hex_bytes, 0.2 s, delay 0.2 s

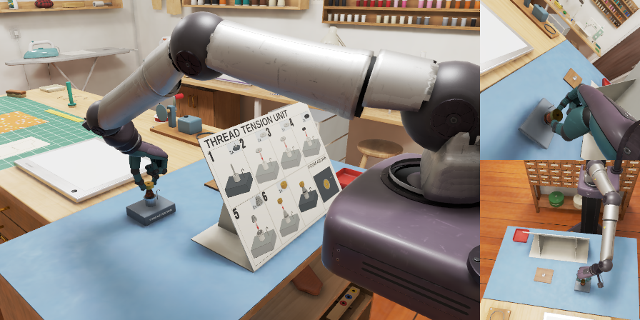R -238 451 913, 0 100 0, 56 0 83, 11, tips 15 28 123, 15 64 125, 7 44 71, -9 40 63, -21 39 56. Base. Camera 546, 0 39 92, 100 1 0

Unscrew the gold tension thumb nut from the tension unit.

7F57FD7FD8017FA30BFFF7FD7D88057EE82880D8018017DF7F38027EB8018087EF800800800
